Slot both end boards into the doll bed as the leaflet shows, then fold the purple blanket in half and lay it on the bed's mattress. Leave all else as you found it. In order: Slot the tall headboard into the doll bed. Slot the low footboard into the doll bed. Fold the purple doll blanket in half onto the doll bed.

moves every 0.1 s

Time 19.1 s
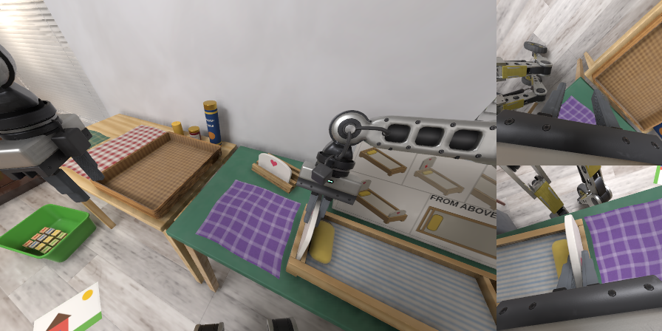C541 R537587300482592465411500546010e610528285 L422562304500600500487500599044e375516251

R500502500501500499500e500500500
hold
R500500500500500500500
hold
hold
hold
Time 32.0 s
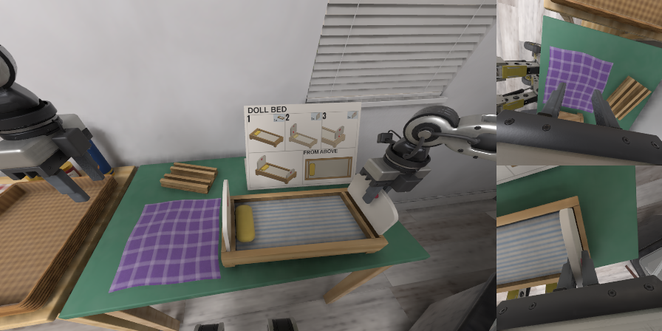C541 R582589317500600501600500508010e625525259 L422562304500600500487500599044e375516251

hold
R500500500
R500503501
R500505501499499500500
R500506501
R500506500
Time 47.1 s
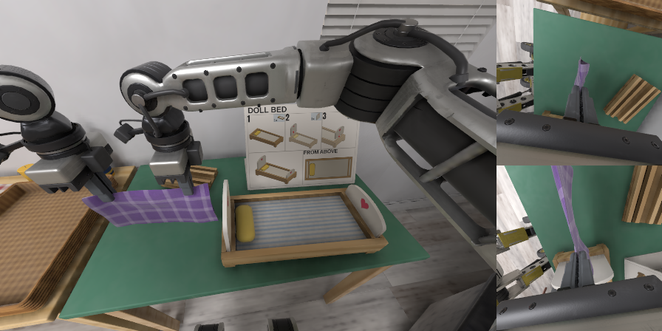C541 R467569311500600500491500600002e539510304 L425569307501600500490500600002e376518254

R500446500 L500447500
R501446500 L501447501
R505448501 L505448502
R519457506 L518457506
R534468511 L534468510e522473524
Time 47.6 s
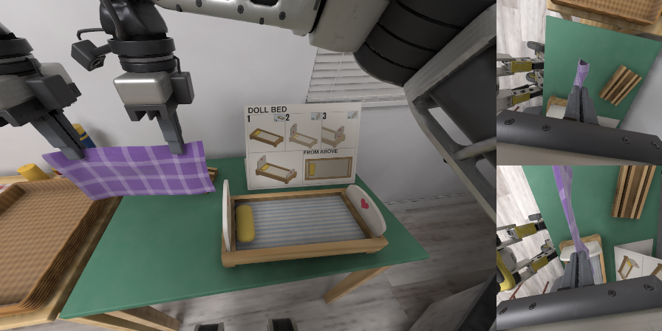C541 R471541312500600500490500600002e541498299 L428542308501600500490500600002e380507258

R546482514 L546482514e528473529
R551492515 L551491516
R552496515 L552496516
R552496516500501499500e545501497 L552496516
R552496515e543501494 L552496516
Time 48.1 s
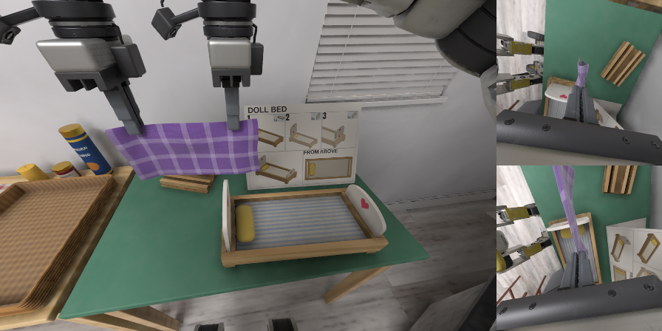C541 R494536318499600500491500600002e565497299 L452536314500600500490500600002e398495274

R552496515e542504493 L552496515
R552496516e540501489 L552496515
R552496516e538497485 L552496516500501500500
R552497515e536501485 L552498516
R552501515e534508487 L552502515
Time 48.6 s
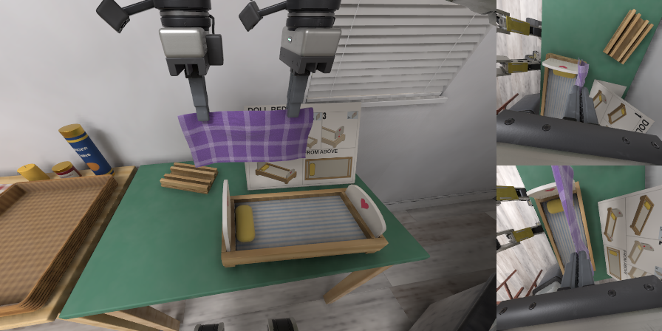C541 R525534327500600500491500600002e586498293 L483533324500600499491501600002e422490287

R550511515e532513488 L549511515
R547520514 L546520514
R543529513 L542529513
R539536512 L539536512e535516510
R535540511 L535540511e533518509
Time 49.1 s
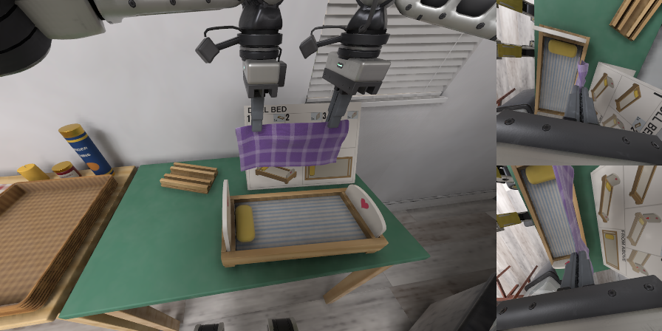C541 R547543334500600500491500600002e601507287 L505543330500600499491501600002e445496294

R532542509 L531543510e529522509
R524545507 L523546508e521524508
R514547504 L514547505e512523507
R506539502 L505539503
R502527501 L501528501
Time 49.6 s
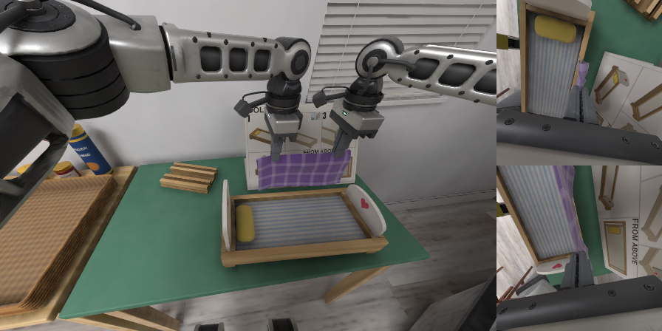C541 R560568337500600500491500600002e609517284 L518568334500600500491500600002e455508298

R500513500 L500514500
R500504500
hold
hold
hold
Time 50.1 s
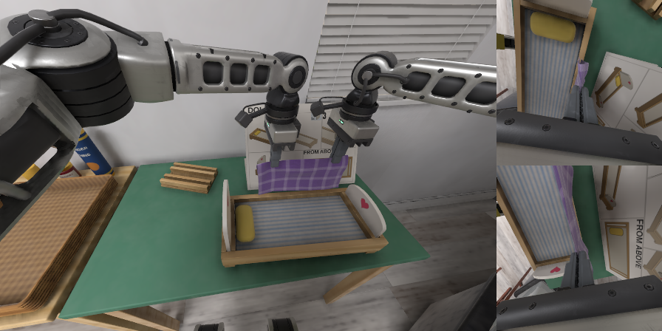C541 R560572337500600500491500600002e609519284 L518572334500600500491500600002e455510298

hold
hold
R500506494 L500506494
R501512488 L501512488
R502517482 L501517483
R502519480 L502519480
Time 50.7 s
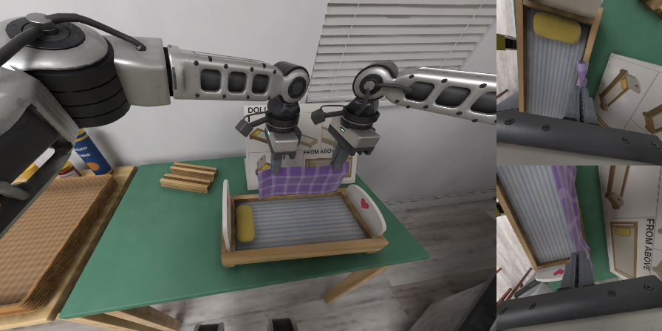C541 R560576333500600500491500600002e611521282 L518576329500600500491500600002e454510299

R502520479 L502520479e496502501
R502520479 L502520479e498502501
R502520479 L502520479e498503501
R502520479 L502521479e499504501
R502521479 L502521480e502504501
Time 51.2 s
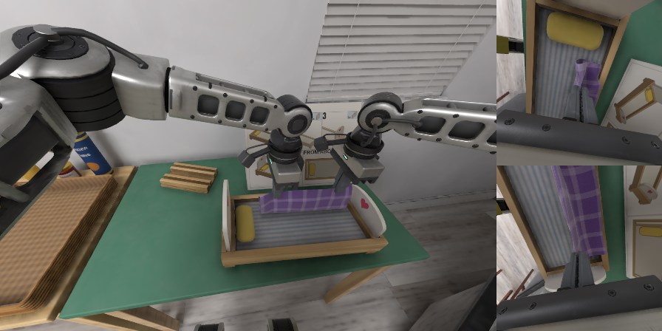C541 R561586323500600500491500600002e617525276 L519586319500600500491500600002e452512300

R502520479 L502520479e502504501
R502520480 L502520479e502505501
R502520479 L502520479e503506501
R502520479 L502520480e505504500
R502520480 L502519480
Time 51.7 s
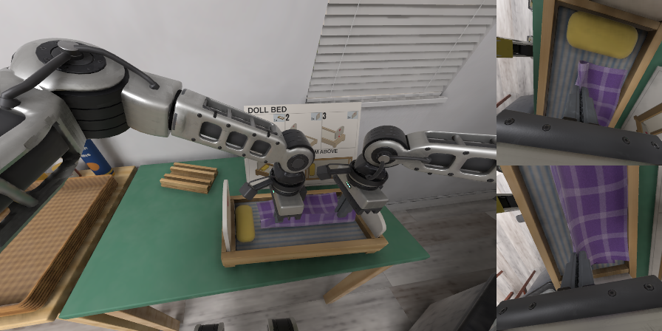C541 R562598310500600500491500600002e620529270 L520598307500600500491500600002e454514300

R502518482 L502517482
R501514486 L501514485
R501508491 L501508492
hold
hold
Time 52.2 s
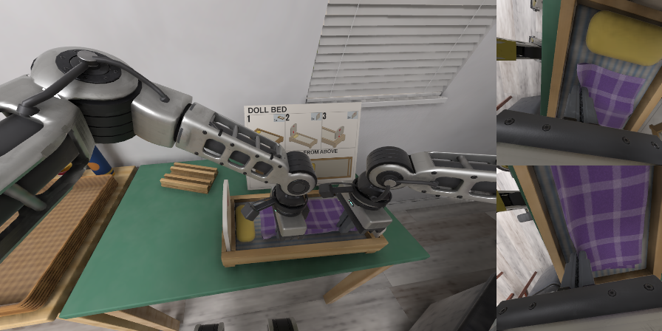C541 R563603304500600500491500600002e622531267 L521604301500600500491500600002e456516300

hold
R500500500
hold
hold
hold
R500500500
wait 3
R500500500500500500514 L500501500500500500514
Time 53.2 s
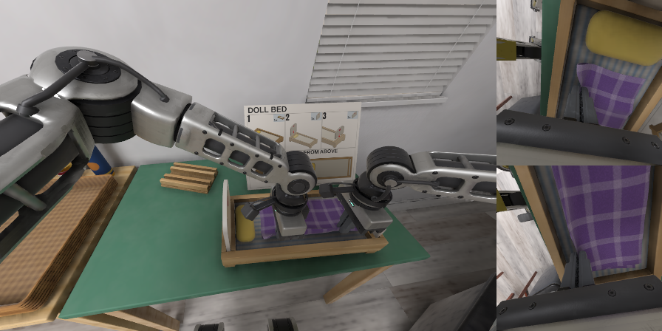C541 R563603304500600500491500600002e622531267 L521603301500600500491500600003e456516300

hold
hold
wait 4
R500496501 L500495500
R500490502 L500488500
R500481501 L499479500
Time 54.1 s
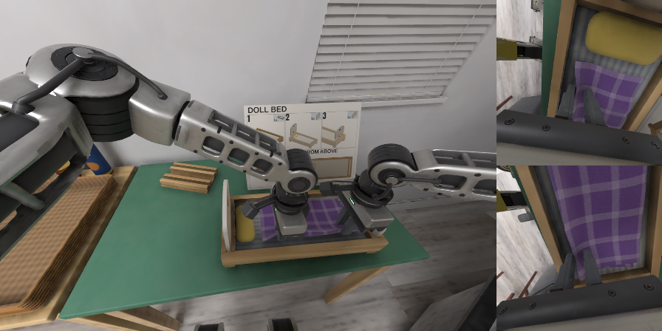C541 R563601304500600500491500600016e622530267 L521601301500600500491500600016e456515300

R500473500 L500472500
R500472500 L500472500
R501477500 L500476500
R500486500 L500485500
R500494500
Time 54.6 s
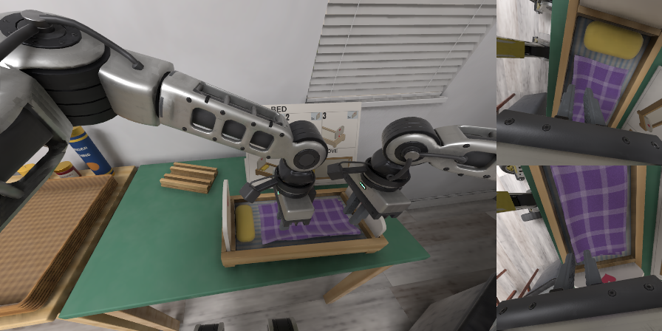C541 R563589304500600500491500600016e623528265 L521589301500600500491500600016e453509299

hold
hold
R500499500500500500540 L500499500500500500540
R501494500500500500540 L498494500500500500540e499493498
R503487500500500500540 L496486500500500500540
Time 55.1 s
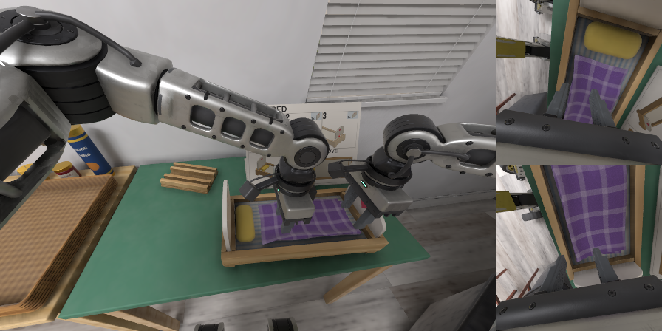C541 R563588304500600500491500600057e623527264 L520588301500600500491500600051e453508298

R507476500500501500523 L493476500500500500529
R510467501 L491467499
R510463501500500500500 L490463499
R510464501 L490464499e486481492
R508472500 L492472500
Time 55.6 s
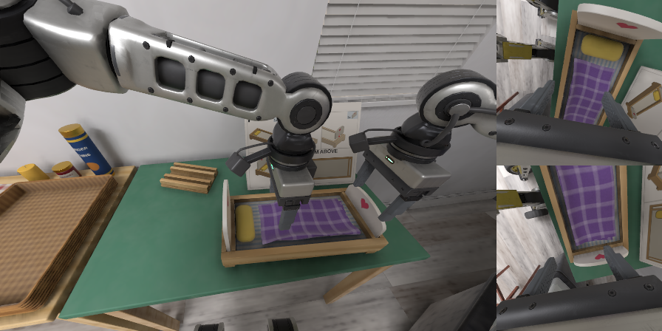C541 R568571305500600500492500600080e625524261 L516571301500600500491500600080e446500296

R505482500 L495482500
R503491501 L498491500
hold
hold
hold
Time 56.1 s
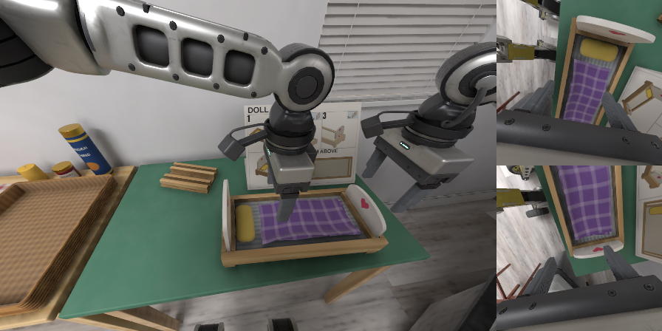C541 R569566305500600500492500600080e625523260 L514566301500600500491500600080e444497294

hold
hold
hold
hold
hold
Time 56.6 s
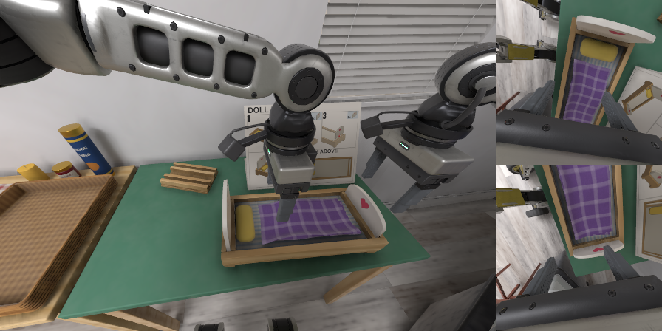C541 R569566305500600500492500600080e625523260 L515566301500600500491500600080e444497294

done
